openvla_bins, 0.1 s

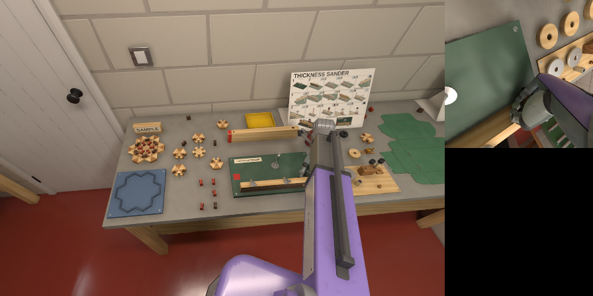R 349 124 889, -55 83 10, 70 38 61, 3, tips 15 32 122, 16 64 122, 7 36 87, -9 32 79, -18 32 70. Base. Camera 829, 0 -60 -80

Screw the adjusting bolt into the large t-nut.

128 128 128 129 135 124 0 129 131 126 129 124 127 128 127 126 128 127 125 128 128 126 128 128 128
